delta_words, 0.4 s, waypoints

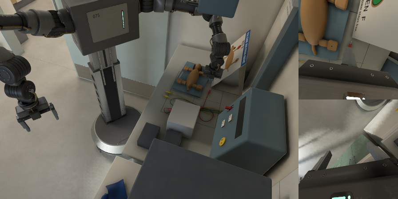R -461 743 519, 0 100 0, 86 0 52, 110. L 414 947 998, 8 99 14, 92 -2 -38, 0. Base. Camera 1873, 0 75 66, 100 -1 0

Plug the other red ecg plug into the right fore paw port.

R left 1 down 1 near 2 L left 9 near 2 tipaway 3 ccw 2 tipleft 2 open 32 B500500500
